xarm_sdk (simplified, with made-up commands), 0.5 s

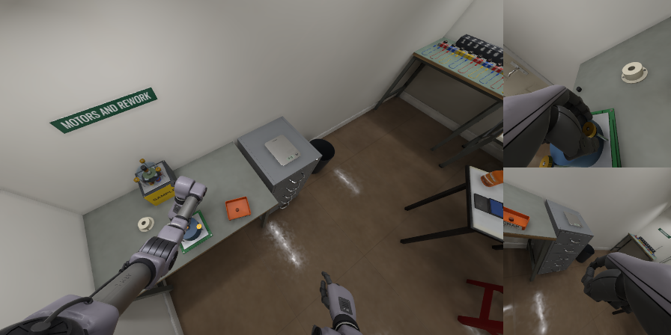R 231 -251 246, 0 -1 -100, 100 0 0, 0, tips 32 78 94, 26 110 121, 5 41 64, -11 37 59, -27 36 54. L 337 438 104, 0 0 -100, 98 -21 0, 31, tips 15 -24 124, 23 -70 125, 5 -70 125, -11 -40 66, -27 -38 59. Base. Camera 223 21 1019, 47 15 -87, 31 -95 0
right.set_servo_cartesian([231.0, -251.0, 245.8, -179.8, 0.3, 90.2])
right.set_gripper_position(0)
right.move_thumb(32.5, 78.2, 94.3)
right.move_index(26.4, 109.7, 121.3)
right.move_middle(5.0, 40.6, 63.9)
right.move_ring(-11.2, 37.4, 58.7)
right.move_little(-26.9, 36.3, 54.3)
left.set_servo_cartesian([337.2, 438.5, 104.4, -180.0, -0.1, 78.0])
left.set_gripper_position(277)
left.move_thumb(14.7, -23.7, 124.2)
left.move_index(22.5, -69.8, 125.2)
left.move_middle(5.0, -70.3, 125.2)
left.move_ring(-11.3, -40.0, 65.5)
left.move_little(-27.1, -37.8, 59.0)
base.move(0.0, 0.0, 0.0)

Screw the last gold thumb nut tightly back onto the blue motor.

right.set_servo_cartesian([231.2, -251.0, 245.9, -179.8, 0.3, 90.2])
right.move_index(26.8, 109.8, 121.3)
right.move_middle(5.0, 40.1, 64.1)
right.move_ring(-11.1, 37.9, 58.4)
right.move_little(-26.6, 36.3, 54.2)
left.set_servo_cartesian([337.7, 438.8, 104.9, -179.9, 0.0, 76.9])
left.set_gripper_position(179)
left.move_thumb(14.7, -28.8, 124.2)
left.move_index(22.4, -63.7, 125.2)
left.move_middle(5.0, -63.6, 125.2)
left.move_ring(-11.5, -39.8, 65.5)
left.move_little(-27.5, -38.2, 58.3)
